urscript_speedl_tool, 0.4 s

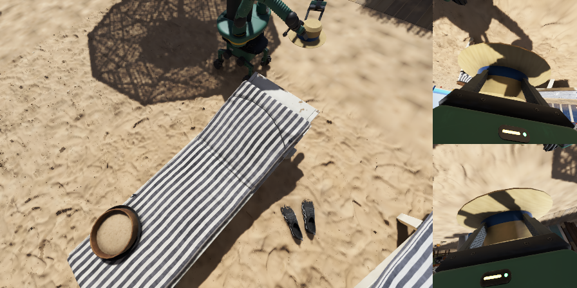R 624 872 1262, 64 68 36, -50 1 87, 93. L 717 872 1377, -23 67 -70, 95 0 -32, 87. Base. Camera 1532, -6 93 36, 100 7 0

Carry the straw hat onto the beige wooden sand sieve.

speedl(in_tool([0.000, 0.000, 0.000, 0.00, 0.00, 0.00]), a=5) # right
rq_move(48) # right
speedl(in_tool([0.000, 0.000, 0.000, 0.00, 0.00, 0.00]), a=5) # left
rq_move(60) # left
set_base([-0.019, 0.002, 0.000])
